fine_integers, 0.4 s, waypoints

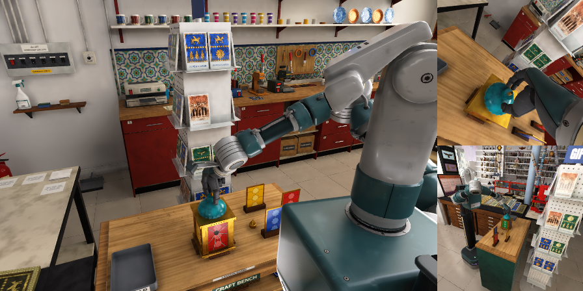R 482 181 1007, 1 1 -100, 97 23 1, 40, tips 15 19 124, 24 74 125, 6 74 125, -10 40 66, -22 39 59. Base. Camera -198 266 1482, 91 -15 -40, -17 -99 -2
48197,18080,100651,19530,24592,120,4000,1478,1912,12450,2354,7394,12508,585,7431,12536,-982,4017,6590,-2165,3941,5928,0,0,0

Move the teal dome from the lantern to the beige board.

48149,18199,100779,19510,24604,129,3031,1478,2412,12450,2354,6994,12508,585,6931,12537,-991,3992,6510,-2097,3886,5944,-8,0,-3
